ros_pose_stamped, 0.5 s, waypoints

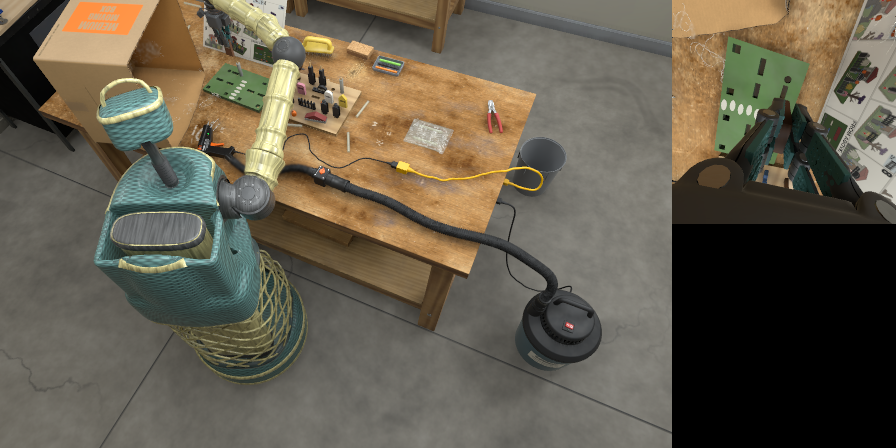R 908 -3 1073, 0 0 -100, 89 -46 0, 11. Base. Camera -813 -591 2486, 50 6 -86, 2 -100 -6
pose: {position: {x: 0.9076, y: -0.0031, z: 1.0726}, orientation: {x: -0.854, y: -0.521, z: 0.001, w: 0.002}}
gripper: {position: 0.0110}
base: {forward: 0.0000, left: 0.0000, turn_left: 0.000}

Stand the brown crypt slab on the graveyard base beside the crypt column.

pose: {position: {x: 0.9093, y: 0.0010, z: 1.0046}, orientation: {x: -0.856, y: -0.517, z: 0.001, w: 0.003}}
gripper: {position: 0.0068}
base: {forward: 0.0001, left: 0.0000, turn_left: 0.000}
